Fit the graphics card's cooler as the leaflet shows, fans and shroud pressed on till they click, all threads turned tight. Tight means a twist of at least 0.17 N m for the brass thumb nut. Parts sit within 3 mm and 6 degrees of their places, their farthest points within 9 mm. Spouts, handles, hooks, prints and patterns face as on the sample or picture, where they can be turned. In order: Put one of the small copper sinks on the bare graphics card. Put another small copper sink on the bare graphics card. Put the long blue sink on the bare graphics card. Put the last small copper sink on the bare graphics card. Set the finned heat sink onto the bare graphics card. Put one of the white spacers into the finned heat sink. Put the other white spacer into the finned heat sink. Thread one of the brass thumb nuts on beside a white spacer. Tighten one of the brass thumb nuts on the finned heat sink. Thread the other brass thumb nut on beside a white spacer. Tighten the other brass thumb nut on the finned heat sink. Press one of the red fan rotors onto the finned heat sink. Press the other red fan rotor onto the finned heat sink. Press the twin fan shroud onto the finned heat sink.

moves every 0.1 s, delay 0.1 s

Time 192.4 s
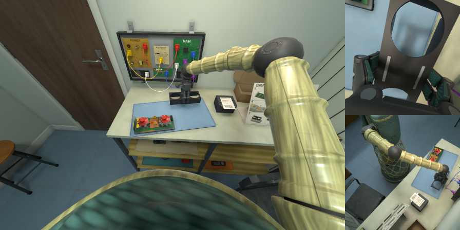C548 R526639433500600500492499600096e582530339

R475465477e495469489
R468477471499499500500e492473490
R465488467e489478493
R463496466499499500500e487482494
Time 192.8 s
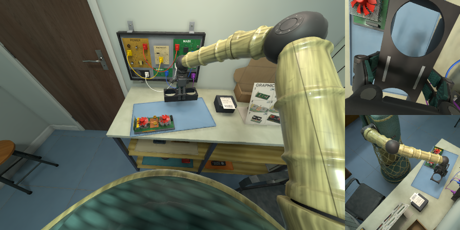C548 R514628421500600500492500600096e579518335

R462499464500499500500e484484495
R462499464500499500500e483484495
R463499464499499500500e482485495
R463499465e480486495
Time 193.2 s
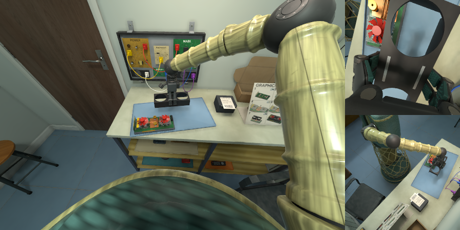C548 R497628406500600500490500600096e571510333

R463500465500499500500e479488495
R463500466500498500500
R464501466
R466502468499498501500e478492496
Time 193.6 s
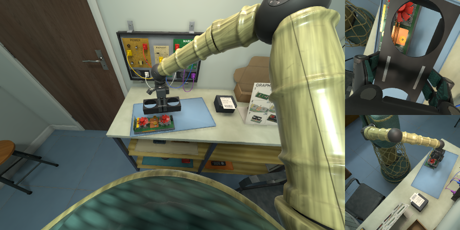C548 R481628391501600500488500599096e560504330

R471506473e482497499
R478510479e484500500
R485512486e487502501
R491514491500500500500e491505503
